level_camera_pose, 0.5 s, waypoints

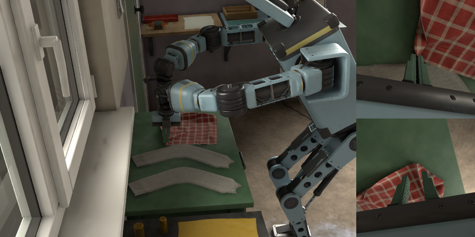R -115 898 1701, -8 100 0, 18 1 98, 26. L -102 923 1492, -7 100 0, 100 7 7, 2. Base. Camera 1058, -3 49 87, 100 6 0
R471724675492600500518501598026 L475731623493600500600507507002 B500500500

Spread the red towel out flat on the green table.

R495718669495600501513500599026 L475731623493600500599507507001
